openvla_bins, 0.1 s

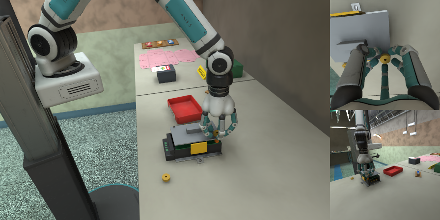R 178 74 727, 9 85 52, 62 37 -70, 35, tips 0 -26 147, 25 -8 147, 15 20 146, -15 20 146, -24 -8 147. Base. Camera 555, -9 -85 -52

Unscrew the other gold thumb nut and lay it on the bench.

128 128 128 128 128 129 56 128 128 128 128 128 128 128 128 128 128 128 128 128 128 128 128 128 128
